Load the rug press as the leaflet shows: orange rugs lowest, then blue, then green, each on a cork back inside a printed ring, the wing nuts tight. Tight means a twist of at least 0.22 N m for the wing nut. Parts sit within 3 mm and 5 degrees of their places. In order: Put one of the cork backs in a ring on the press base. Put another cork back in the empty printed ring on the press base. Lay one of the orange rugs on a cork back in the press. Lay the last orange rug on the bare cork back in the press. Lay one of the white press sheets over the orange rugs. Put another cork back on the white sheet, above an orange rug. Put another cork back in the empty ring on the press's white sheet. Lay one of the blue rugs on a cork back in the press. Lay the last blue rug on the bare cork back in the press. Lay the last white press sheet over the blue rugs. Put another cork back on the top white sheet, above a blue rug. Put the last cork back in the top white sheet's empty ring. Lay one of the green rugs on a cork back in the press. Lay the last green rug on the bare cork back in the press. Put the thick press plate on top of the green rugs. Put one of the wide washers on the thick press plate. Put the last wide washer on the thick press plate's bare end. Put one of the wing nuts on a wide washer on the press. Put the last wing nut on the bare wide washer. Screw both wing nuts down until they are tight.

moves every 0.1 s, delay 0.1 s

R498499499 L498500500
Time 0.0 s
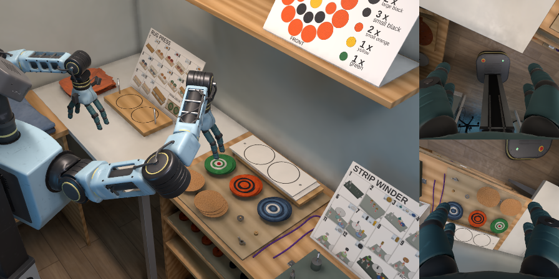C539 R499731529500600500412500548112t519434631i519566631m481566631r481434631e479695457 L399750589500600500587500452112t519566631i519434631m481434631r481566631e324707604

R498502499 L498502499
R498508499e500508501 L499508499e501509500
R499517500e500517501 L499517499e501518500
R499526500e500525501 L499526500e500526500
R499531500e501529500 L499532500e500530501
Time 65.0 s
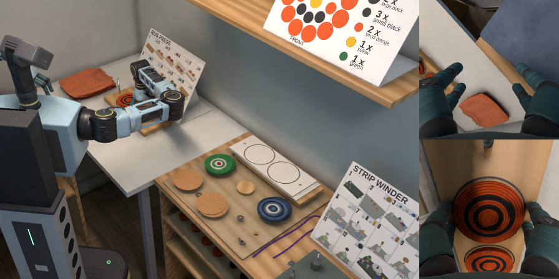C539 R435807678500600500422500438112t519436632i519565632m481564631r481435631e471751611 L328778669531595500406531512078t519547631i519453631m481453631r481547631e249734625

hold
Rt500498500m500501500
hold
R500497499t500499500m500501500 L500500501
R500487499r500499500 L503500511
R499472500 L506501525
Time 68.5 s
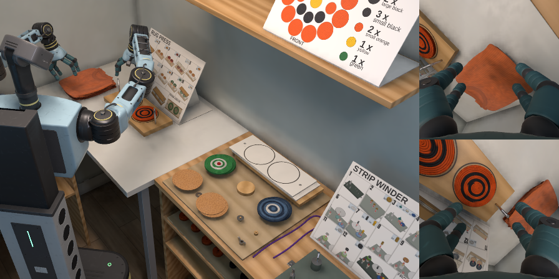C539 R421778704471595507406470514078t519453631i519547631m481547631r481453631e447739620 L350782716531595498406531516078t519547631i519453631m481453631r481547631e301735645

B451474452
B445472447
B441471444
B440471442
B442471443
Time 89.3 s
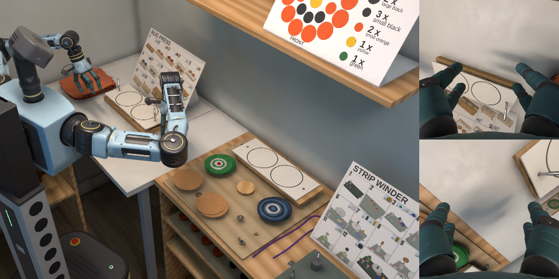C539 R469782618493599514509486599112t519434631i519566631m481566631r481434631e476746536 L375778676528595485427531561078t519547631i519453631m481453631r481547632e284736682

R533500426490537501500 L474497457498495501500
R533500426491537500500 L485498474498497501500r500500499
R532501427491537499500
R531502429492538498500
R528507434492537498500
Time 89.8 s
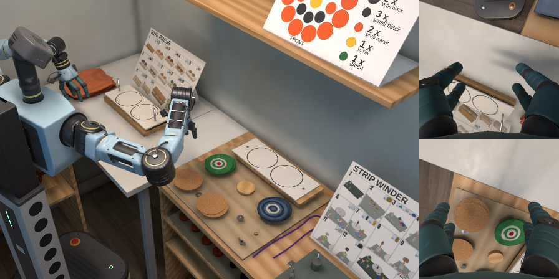C539 R483782587498600505560497580112t519434631i519566631m481566631r481434631e465740511 L368777665528595485424531557078t519547631i519453631m481453631r481547631e277737679

R523522446494529498500e474491469
R517538459496519499500e481495480
R510543476
R504538488
R500523496499501499500
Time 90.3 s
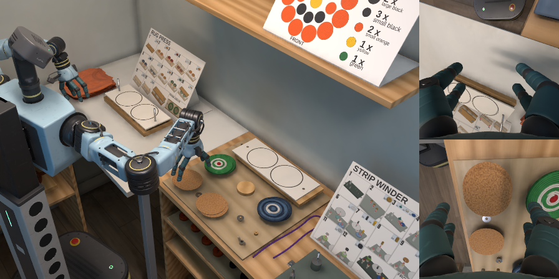C539 R490796570499600500580501560112t519434631i519566631m481566631r481434631e457737502 L368777665527595484424531557078t519547631i519453631m481453631r481547631e278737679

hold
R498502499
hold
hold
R499510500501497500500
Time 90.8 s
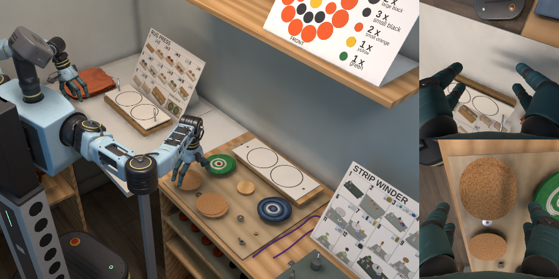C539 R490799570500600499580500560112t519434631i519566631m481566631r481434631e457737502 L368778665527595484424531557078t519547631i519453631m481453631r481547631e278737679

R498520500501495500500
R498527500
R498526499
R499518499
hold
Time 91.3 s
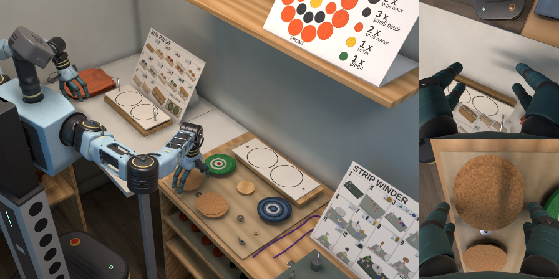C539 R490808570500600500577500564112t519434631i519566631m481566631r481434631e457737503 L368778665527595484424531557078t519547631i519453631m481453631r481547631e278737679

hold
Rt500505500i500495500m500495500r500505500
hold
Rt500505500r500505500
Rr500502500
Rt500504501i500495502m500495502r500506502
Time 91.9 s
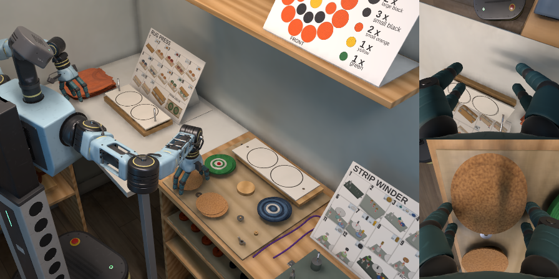C539 R490809570500600500577500564107t519439631i519562631m481561631r481439631e457737503 L368778665527595484424531557078t519547631i519453631m481453631r481547631e278737679

Rt500505501i500493502m500493502r500507502
Ri500492502r500507502
R499499500r500505501
R498498501t500504501m500497500
R498491501
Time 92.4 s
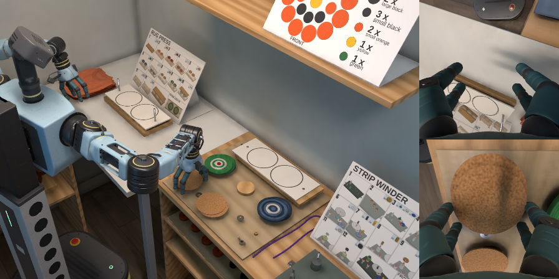C539 R490809570500600500577500563104t519440631i519560632m481555633r481446633e457737503 L368778665527595484424531557078t519547631i519453631m481453631r481547631e278737679

R499482500
R500476499
R500476499
R499484499
R499492499
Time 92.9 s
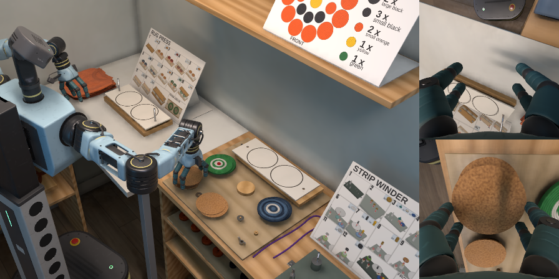C539 R490801570500600500577500564104t519440631i519560632m481553633r481447633e456736502 L368778665527595484424531557078t519547631i519453631m481453631r481547631e278737679

hold
hold
hold
R499487500
R499473501
R495458509
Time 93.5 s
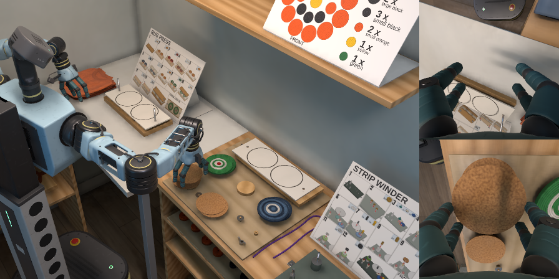C539 R490798570500600500577500564104t519440631i519560632m481553633r481447633e456736501 L368778665527595484424531557078t519547631i519453631m481453631r481547631e278737679

R489453519
R482462534
R476476547 L499500500
R471489556
R469496559
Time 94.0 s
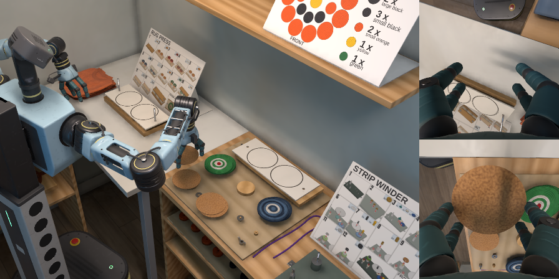C539 R484783583500600500577500563104t519440631i519560632m481553633r481447633e465740512 L368778665527595485424531557078t519547631i519453631m481453631r481547631e278737679

R468499559
R468499559e526514558
R468499559e521510561
R469499559e515510565
R469500559e510509565
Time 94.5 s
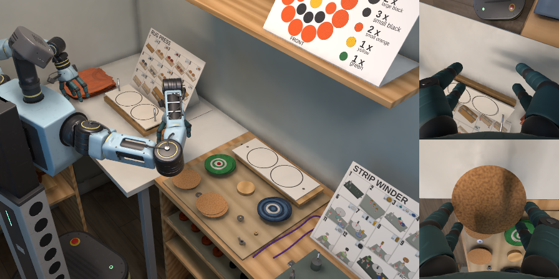C539 R471782609500600500577500563104t519440631i519560632m481553633r481447633e476746538 L368778665527595485424531557078t519547631i519453631m481453631r481547631e278737679

R469500559e504507567
R469500559e499504565
R469499559e494496564
R469500558501500500500e490491560
R469500558
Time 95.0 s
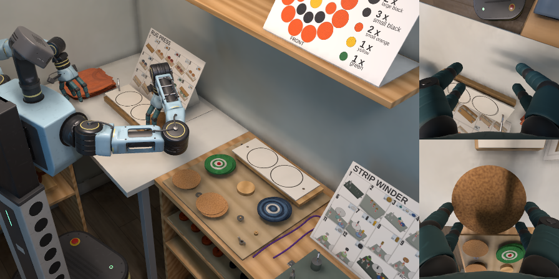C539 R458782635500600499577501563104t519440631i519560632m481553633r481447633e476746566 L368778665527595485424531557078t519547631i519453631m481453631r481547631e277737679

R470500558
R470499559
R470501559
R470504557502501500500
R474517551
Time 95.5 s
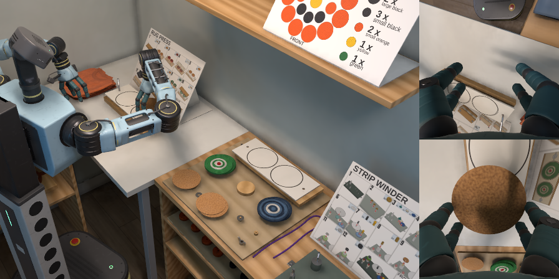C539 R445782661499600498577502563104t519440631i519560632m481553633r481447633e464744592 L368778665527595485424531557078t519547631i519453631m481453631r481547631e278737679

R479530541
R487538526e481511519
R494536512
R499524503
R501512499
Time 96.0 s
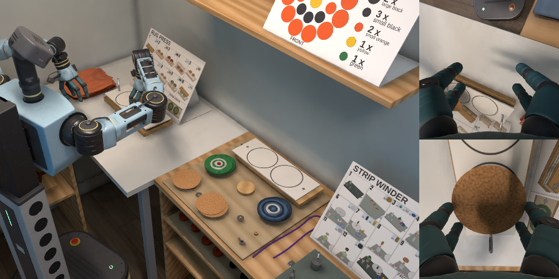C539 R437795675500600499578501562104t519440631i519560632m481553633r481447633e456748601 L368778665527595484424531557078t519547631i519453631m481453631r481547631e277737679

hold
hold
hold
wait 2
R501499498
R502499498
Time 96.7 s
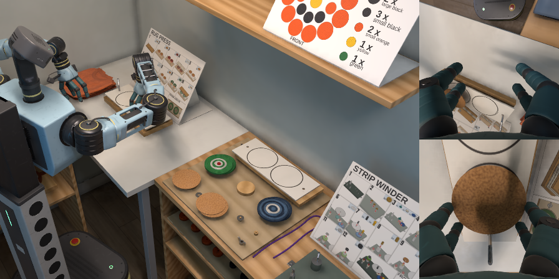C539 R437797675500600500578500563104t519440631i519560632m481553633r481447633e456748600 L368778665527595484424531557078t519547631i519453631m481453631r481547631e277737679

hold
hold
hold
R500507499500500499500
R500513499
R500517499
